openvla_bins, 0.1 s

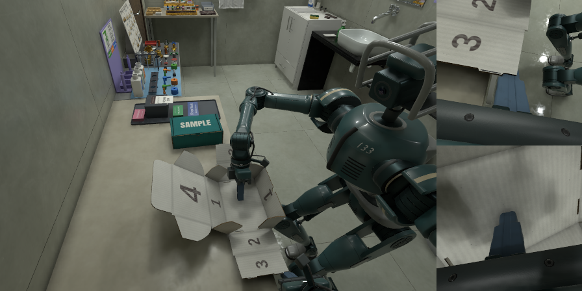R 80 185 882, 2 95 30, 15 29 -94, 0. L 186 359 675, -20 11 97, 98 -1 20, 0. Base. Camera 1525, 2 -76 -65

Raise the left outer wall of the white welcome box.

128 128 128 128 128 128 0 126 111 123 128 130 126 0 128 128 128
